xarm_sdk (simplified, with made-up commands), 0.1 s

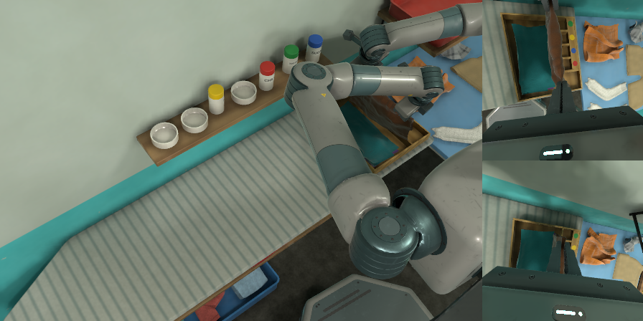R 648 -252 162, 24 -28 -93, 11 -94 31, 9. L 456 -274 162, 24 -27 -93, 11 -94 31, 2. Base. Camera -123 665 1312, 49 -29 -82, -50 -87 2
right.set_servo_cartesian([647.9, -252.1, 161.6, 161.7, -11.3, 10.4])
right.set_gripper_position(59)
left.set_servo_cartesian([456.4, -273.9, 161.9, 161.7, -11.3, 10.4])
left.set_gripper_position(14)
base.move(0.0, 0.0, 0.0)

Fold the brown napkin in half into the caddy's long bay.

right.set_servo_cartesian([649.5, -253.0, 160.9, 161.6, -11.4, 10.4])
right.set_gripper_position(30)
left.set_servo_cartesian([457.4, -274.6, 161.2, 161.6, -11.4, 10.4])
left.set_gripper_position(34)
base.move(0.0, -0.1, 0.0)
